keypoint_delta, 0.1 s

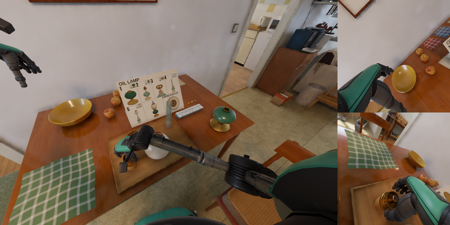R -179 527 245, 0 100 -1, -94 0 35, 62, tips 15 10 125, 21 87 126, 4 87 125, -12 86 122, -27 88 110. L -532 227 425, 0 100 0, 34 0 -94, 96, tips 15 12 123, 21 -106 124, 4 -106 125, -13 -107 122, -28 -104 102. Base. Head -15 41. Camera 627, 1 70 72, 100 -1 0

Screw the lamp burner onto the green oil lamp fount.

R500504500492500502508500496t500508500i500496500m500496500r500499500l500499500 L500500500 B500500500
